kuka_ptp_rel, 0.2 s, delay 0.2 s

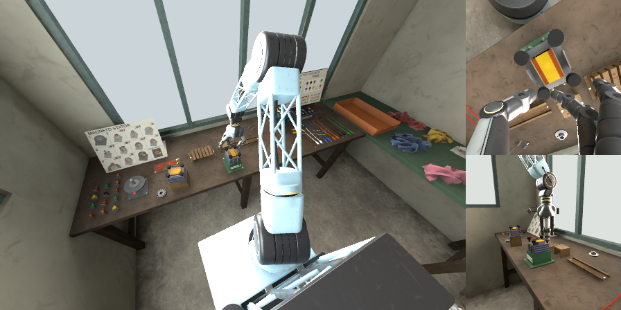R joints 23 39 12 105 -14 37 -59, 693 -157 153, 0 -1 -100, 56 83 -1, 26, tips 0 -25 175, 30 99 174, 0 24 178, -30 95 176. Torso joints 557. Camera 11 171 925, 59 -27 -76, -42 -91 0

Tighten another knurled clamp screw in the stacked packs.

PTP_REL {A1 3.04, A2 0.75, A3 4.16, A4 0.01, A5 -4.77, A6 0.77, A7 -13.84}
GRIP(26.9)
SET_thumb({thumb_x 0.0, thumb_y -0.9, thumb_z 1.1})
SET_index({index_x 0.0, index_y 4.1, index_z -3.1})
SET_ring({ring_x 0.0, ring_y 5.5, ring_z -4.3})
